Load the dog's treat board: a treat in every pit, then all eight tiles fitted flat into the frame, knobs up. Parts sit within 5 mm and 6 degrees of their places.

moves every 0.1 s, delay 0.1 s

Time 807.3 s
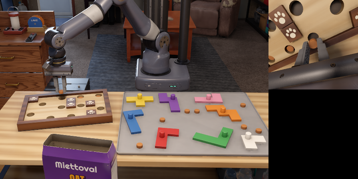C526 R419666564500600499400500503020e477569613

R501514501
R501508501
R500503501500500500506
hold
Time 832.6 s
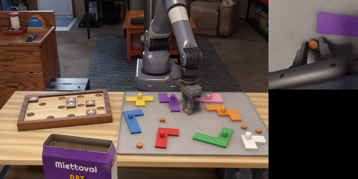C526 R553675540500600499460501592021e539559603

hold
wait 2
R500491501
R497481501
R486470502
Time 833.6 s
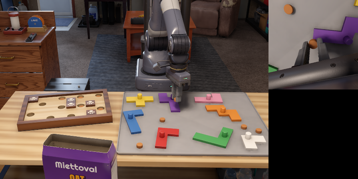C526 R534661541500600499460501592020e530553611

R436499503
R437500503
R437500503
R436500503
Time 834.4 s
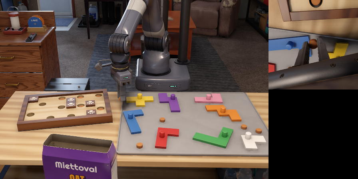C526 R478661543500600499460501592020e507557609

R436500502
R437500503
R438499503
R437499503
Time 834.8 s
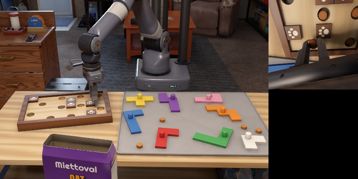C526 R450661544500600499460501592020e493563606

R438500502
R447502502
R458503502
R471504502
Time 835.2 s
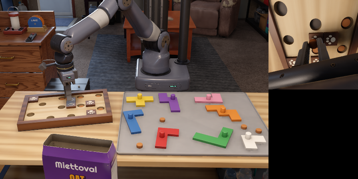C526 R426662544500600500460500592020e480574604

R485504501
R494502501
hold
hold
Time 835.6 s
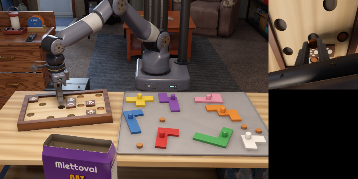C526 R422664545500600500460500592020e478576603

hold
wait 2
R502499500
hold
hold
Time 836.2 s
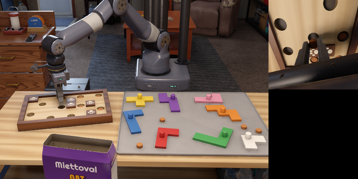C526 R422664545500600500460500592020e478576603

hold
R501507501
R500515501
R500517500
R500514500
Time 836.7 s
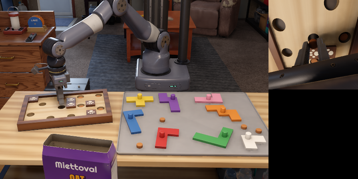C526 R422668545500600500460500592020e477578602

R501509501
R501503501500500500506
R500500501
hold
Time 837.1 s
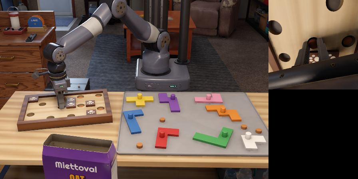C526 R422671544500600500460500592026e477579602

hold
R501498501
R501492501
R504484500500500500510
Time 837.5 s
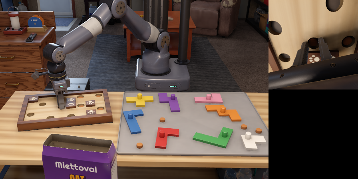C526 R422671545500600500460500592026e477578602

R518479497
R536479493499498501500
R549487490499494502500
R558494489499491502500
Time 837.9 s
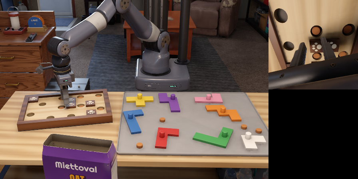C526 R432663542499600499458501591036e486570603

R560499489499489502500
R559499489499489502500
R560500488498489502500
R561500487498489502500
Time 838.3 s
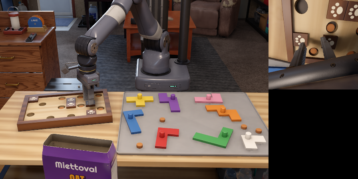C526 R459662537495600497444500583036e500562604

R559500488498489502500
R559499488498489502500
R559499488498489502500
R559499488498489502500
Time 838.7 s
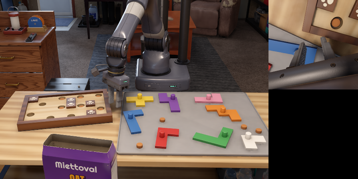C526 R485662531492599493431500572036e513558604

R560500487497489502500
R559500487497490501500
R560499487498489501500
R559499488498489501500
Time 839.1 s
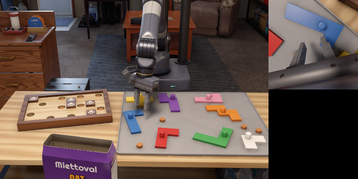C526 R512662525491599488420500560036e524558603

R560499487497489501500
R560499487497489501500
R558500488497489501500
R560500487497489501500
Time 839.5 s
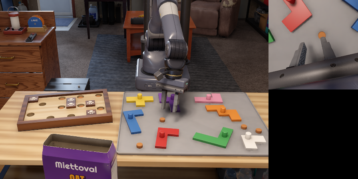C526 R538662519491598483411500545036e536560601

R560499487497489501500
R559499487497489500500
R560499487497489500500
R559499487497489500500
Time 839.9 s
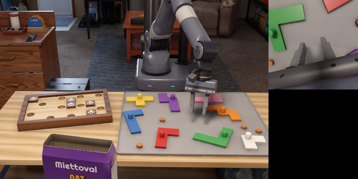C526 R565663514493597477405500530036e548565598

R559499488497489500500
R560499487497489500500
R559499487497489500500
R557500488497490500500
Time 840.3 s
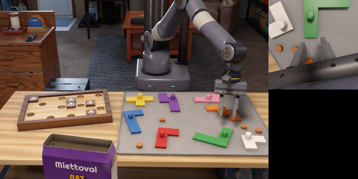C526 R592663508496596472401500514036e560574594

R549501490497492500500
R539503492498495499500
R525504495499497499500
R513505498
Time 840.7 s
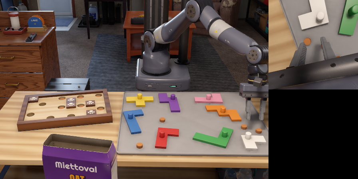C526 R612664504499595469400500503036e569584590

R505502499
hold
hold
hold
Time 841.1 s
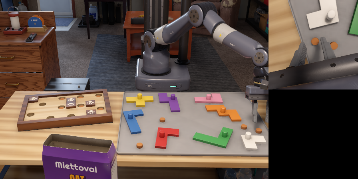C526 R615665503499595469400500503036e570585590

R499499501
hold
R498499501
R497499502
hold
R499498501
hold
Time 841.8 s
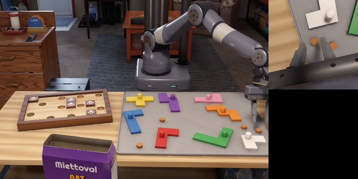C526 R614665503499595469400500503036e570585590

R499500501
R499505501
R499510502
R500516502
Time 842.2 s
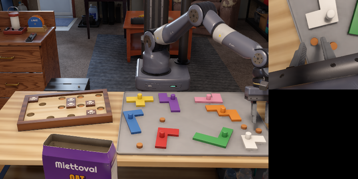C526 R614668503499595469400500503036e570586590

R500520502
R499517501
R499510501
R499504501
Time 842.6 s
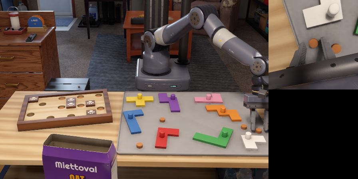C526 R614675504499595469400500503036e571588589

hold
hold
R499499501500500500482
hold
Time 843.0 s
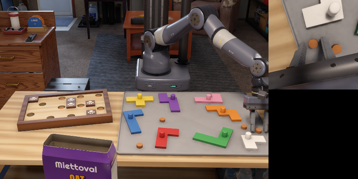C526 R614675504499595469400500503034e571588588

hold
hold
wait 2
R499490501
R497480501
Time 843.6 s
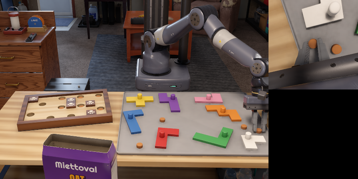C526 R614675504499595469400500503020e571588589

R485469503500501500500
R469466505500503500500
R452476507500505500500
R440490508500508500500
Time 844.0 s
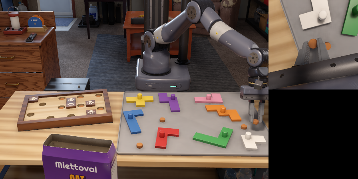C526 R605663505498595469400500506020e563577593

R434497509500509500500
R434499509500509500500
R434500509500509500500
R435500509500510500500
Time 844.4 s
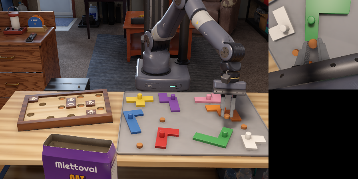C526 R577662508495595470402501519020e550566597

R433499509500510500500
R435499509500509501500
R435499509500509501500
R435499509500509500500
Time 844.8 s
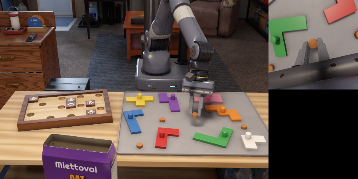C526 R548662511490595471405500532020e537561600

R434499509500510500500
R436499509500509501500
R435499509500509501500
R435499509500510500500
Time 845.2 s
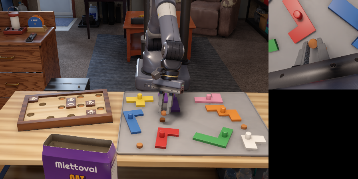C526 R520662515486595472411500545020e526558603

R434499509500510500500
R436499509500509501500
R435499509500509501500
R435499508500510500500
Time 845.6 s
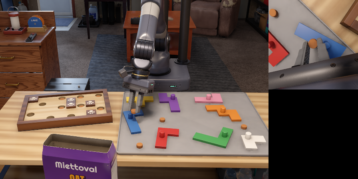C526 R491662518482595474418500558020e515559603

R434500509500510500500
R434500509500509501500
R435499509500509501500
R435499509500510501500
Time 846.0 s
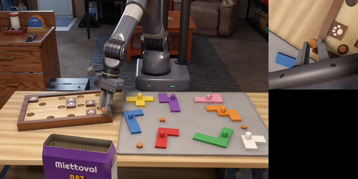C526 R462662522479595477427500569020e503563602

R435499509500510500500
R437499508499509500500
R435499508499509501500
R435499509500509501500
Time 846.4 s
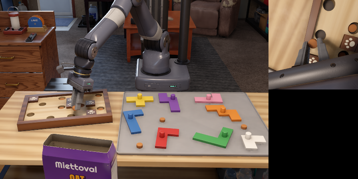C526 R434662525476595480438501578020e489570601

R436499509500509501500
R438499508500509501500
R446501507500507500500
R456503506
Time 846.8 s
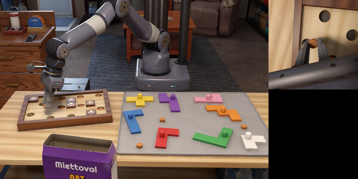C526 R406662529473595484449500586020e475584599

R471504505499501501500
R484504503
R494502501
R499500500
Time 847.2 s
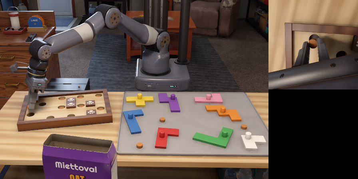C526 R394664530473595484451501587020e470590598

hold
hold
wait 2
R502499500
hold
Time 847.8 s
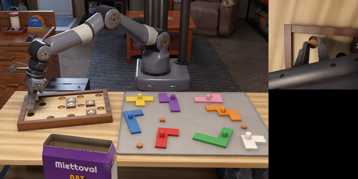C526 R394664530473595484451501587020e470590598

hold
hold
R501505501
R500512501
R500514501
